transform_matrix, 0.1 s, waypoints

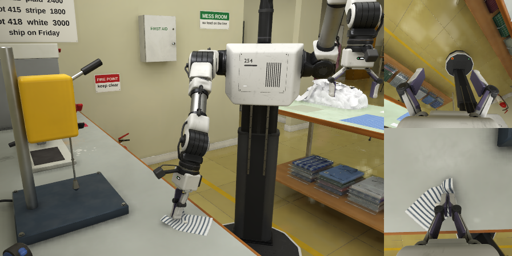R 734 -232 22, 22 -22 -95, -71 -71 0, 2. L 564 248 357, 0 0 -100, 0 -100 0, 96. Camera 1484 -16 508, -94 -21 -27, -22 98 0
right matrix: 0.671 -0.709 0.217 0.734 -0.674 -0.705 -0.220 -0.232 0.309 0.002 -0.951 0.022; gripper: 0.002
left matrix: 1.000 0.000 -0.002 0.564 0.000 -1.000 0.001 0.248 -0.002 -0.001 -1.000 0.357; gripper: 0.096

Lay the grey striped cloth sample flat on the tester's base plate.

right matrix: 0.668 -0.710 0.223 0.728 -0.671 -0.704 -0.230 -0.236 0.321 0.004 -0.947 0.071; gripper: 0.000
left matrix: 1.000 0.000 -0.001 0.564 0.000 -1.000 0.001 0.248 -0.001 -0.001 -1.000 0.358
